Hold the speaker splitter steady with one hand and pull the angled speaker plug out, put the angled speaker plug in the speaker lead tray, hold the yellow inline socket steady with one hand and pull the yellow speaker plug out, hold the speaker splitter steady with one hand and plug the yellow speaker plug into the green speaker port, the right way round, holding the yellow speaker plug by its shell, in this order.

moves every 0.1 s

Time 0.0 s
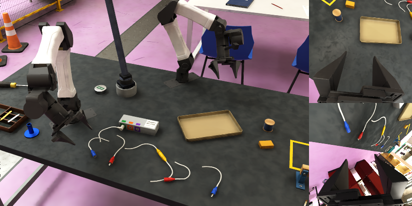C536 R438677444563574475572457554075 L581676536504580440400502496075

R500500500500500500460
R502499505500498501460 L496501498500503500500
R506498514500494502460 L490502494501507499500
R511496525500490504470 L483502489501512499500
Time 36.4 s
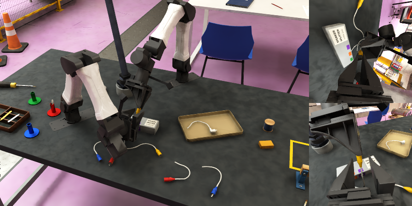C536 R484683492558531576581481445044 L486680489467571438451431447013

hold
hold
hold
R501499500501501500460
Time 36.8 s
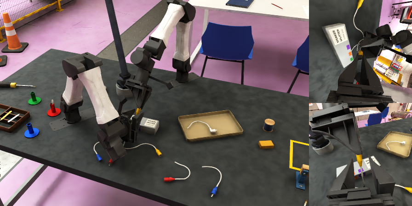C536 R484683492558528577581481445044 L486680489467571438451431447013

R501499500501501500460
R500499500500500500463
R500499499500500499500
hold
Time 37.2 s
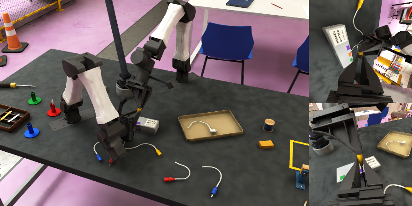C536 R484683492558528577581482445013 L486679489467571438451431447013

hold
hold
hold
L500500500500500500500
hold
hold
hold
L500500500500500500516
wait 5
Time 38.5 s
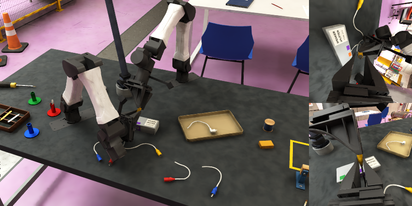C536 R484683492558528577581481445013 L486679489467571438451431447029

L501497503
L505489510501500500500
R499500499499500500500 L509485514505500500500
R496501498495500501500 L512492511512498500500
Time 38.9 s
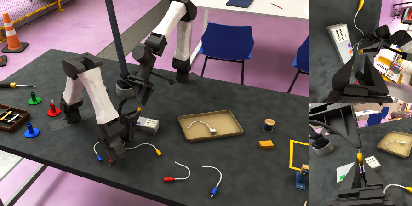C536 R484684492558528576581481445013 L488676492467574441450433445029

R492504496489499502500 L511502505518496500500
R488507494484498503500 L511509500521495500500
R485509492481498503500 L511512497522495501500
R484510491480498504500 L511513497522495501500
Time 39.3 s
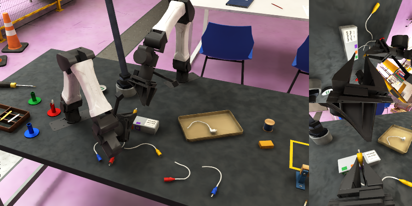C536 R480685490556543571583474451013 L492678492470585457454448429029

R483510491479498504500 L511514496522495501540
R483510491479498504500 L511514496523495500540
R483510491479498504500 L510514496523496500540
R483510490478498504500 L510514496523495500523
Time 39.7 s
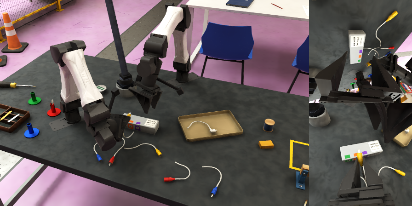C536 R473689486550565557586466462013 L496684490472595484459474413075

R483510490478498504500 L510513497522495501500
R484509490480498504500 L509512497520496501500
R486508490482498503500 L507510497518496501500
R489506492486498502500 L505508497514497500500
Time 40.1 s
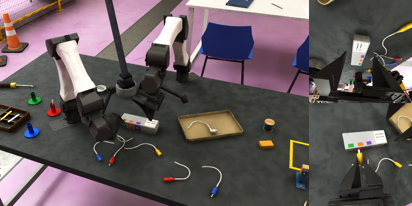C536 R468692483546578542589463472013 L499687488472596505464494407075

R492505495490499502500 L504505498510498500500
R496503497 L502503500
hold
L499501500501500501500
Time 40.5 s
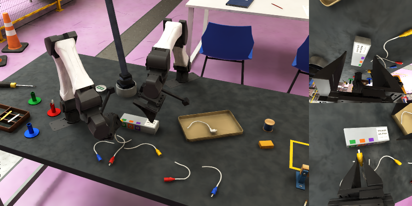C536 R466693482544582536589462476013 L500689488472595512466502406075

hold
hold
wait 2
R498509499499500503500 L500511500499500498500
R496518499499500506500 L500521499498501495500
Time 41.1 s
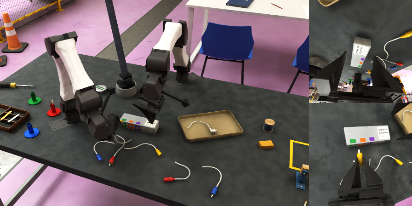C536 R465695482543583535590464476013 L500691488473596512466502406075

R494524499499501509500 L500527499498500494500
R494525499499501509500 L498528500498500495500
R495522499499501509500 L497526501
R496518499499501507500 L496521502
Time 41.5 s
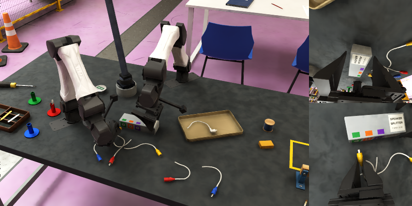C536 R463703482534588534593473476013 L499701488478597510465502406075

R498511501 L498513502
R500506502 L500507501500500500460
R501502503 L500503500500500500460
R501501503 L500501500500500499460
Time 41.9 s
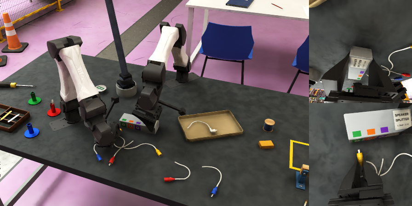C536 R463705483532589534594475476013 L499703488478597510465501406055

R501501503 L501502500501500499490
R502500503501500500500 L501502499501499499490
L501502499501500499490
R501500501
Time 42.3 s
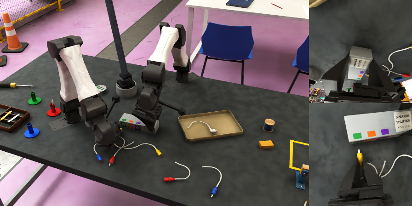C536 R464705483532588534594475476013 L499703488478597511465503406055

R501500500500501500500
hold
hold
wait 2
R502499504501500499500
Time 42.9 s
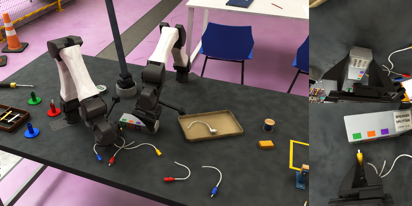C536 R464706483532588534594476475013 L499703488478597511465503406055

R503499507
R503498509502499499500
R503497508
R503498507502500499500
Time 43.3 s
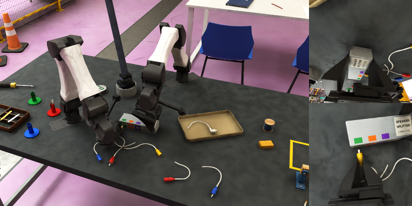C536 R465705486532588536594475476013 L499703488478597511465503406055

R502499506
R502499504501500499500
R502499504
R502497506502500499500
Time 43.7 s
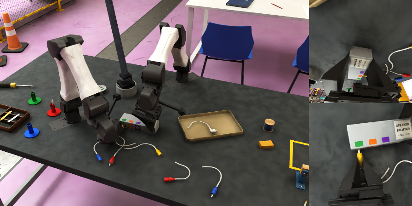C536 R465705488533587537594475476013 L499703488478597511465503406055

R501496508504500499500
R501496508
hold
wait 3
R501495507
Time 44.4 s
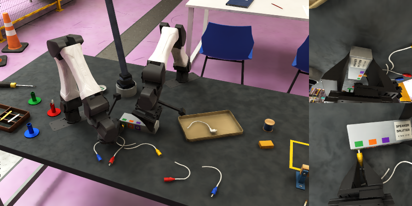C536 R465705488533587537594475477013 L499703488478597511464503407055

R501494507
R501494507
R501494507505501500500
R501494507
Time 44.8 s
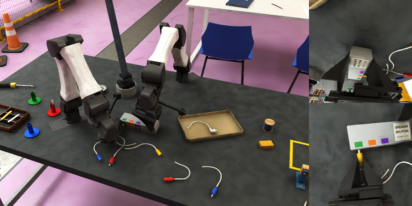C536 R466704489533587537594475476013 L499703488479597511463503407055

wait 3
R500495506
R500496506
hold
hold
R501495514506502499500 L500504490496495500500
R502493521509502498500 L498505481492492500500
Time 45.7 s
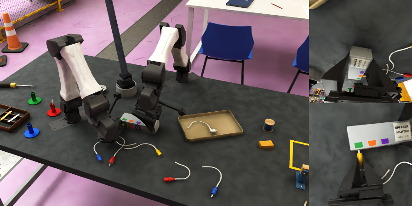C536 R466704489533587537594475476013 L499703488479597511464503407055

R502490525512502498500 L495504471489489502500
R501485528516501498500 L492502461485486504500
R500482530518501497500 L488500453481484506500
R499478532520501497500 L485498445478482507500
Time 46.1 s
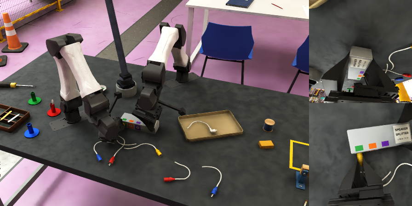C536 R466704491535586538593474474013 L499703488478597510466502406055

R498476535523501497500 L484497440476481509500
R498474536524501497500 L483495437475480510500
R497474536 L482495437
L483495438475482509500
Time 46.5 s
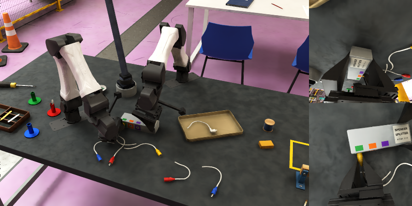C536 R466704491535586538593473474013 L499703487478597509467502406055

R498478532521500499500 L485497446478484508500
R498481527518500499500 L487499455482487506500
R498485522515500499500 L490501463485489504500
R499489518512500499500 L493503472489492503500
R499492513508500500500 L496504481492495501500
R499496507504500500500 L499505490496497500500
R500499502501500500500 L502506499500500499500
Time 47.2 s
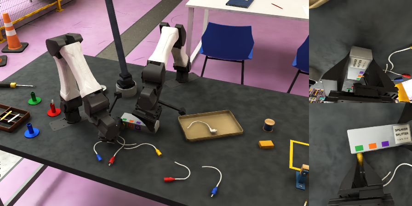C536 R466704491534586537593474474013 L500703488479597510466502406055

R500502497498500501500 L504507506504502497500
R500504494496500501500 L506507511506504496500
R500504493496500501500 L507507513506504496500
R499502497498500501500 L505506507503502498500
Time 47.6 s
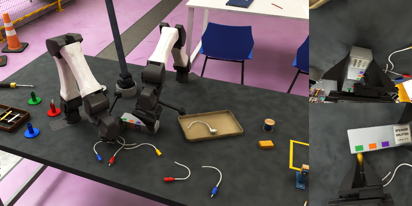C536 R466705490534587536593474475013 L500703489480597512464504407055

R499500501500500501500 L503506500501499498500
R499500502501500501500 L502506499500499498500
hold
L503506501
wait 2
R499500500500500500513 L501502500501499499500
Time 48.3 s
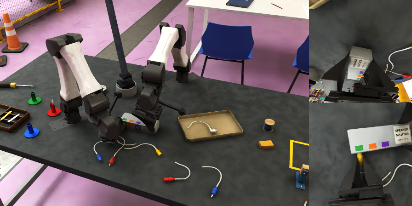C536 R466704491534587537593474474013 L499703488479597511465503407055

L500499500500499501520
L500499499
L499499500
hold
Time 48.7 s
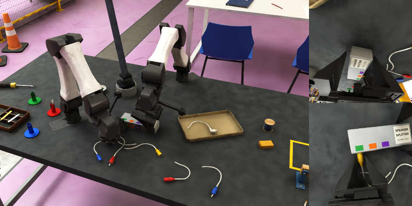C536 R466704491534587537593474474026 L499703488479597511465503406075

R499498500
R495491498
R490481494 L500497499
R483475491500500500500 L503487498
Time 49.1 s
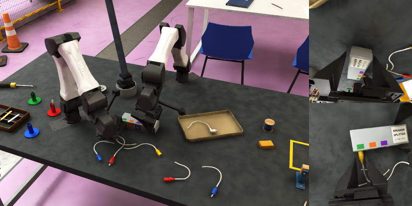C536 R464700489534586537593474474026 L499702488479597511465503406075

R477473490 L507475498
R478478492 L514465502
R483483493 L521461509
R490490496 L529472520
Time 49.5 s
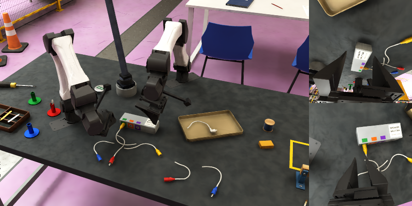C536 R457692486534586537593474474026 L505690490478597511466503406075

L534485528
L530495528
L522498521
L513500512
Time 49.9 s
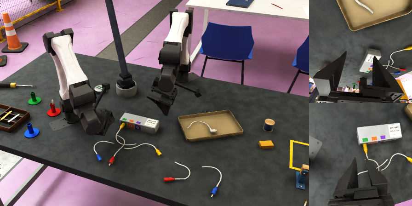C536 R456692486534586537593474474026 L515688499478597511466503406075

hold
hold
hold
hold
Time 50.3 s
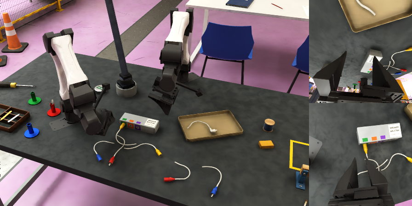C536 R456692486534586537593474474026 L516688500478597511466503406075

hold
hold
hold
hold
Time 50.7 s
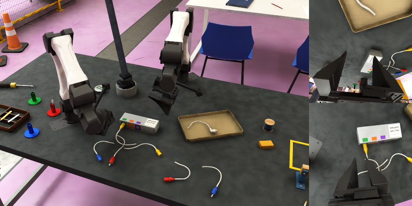C536 R456692486534586537593474474026 L516688500478597511466503406075

done
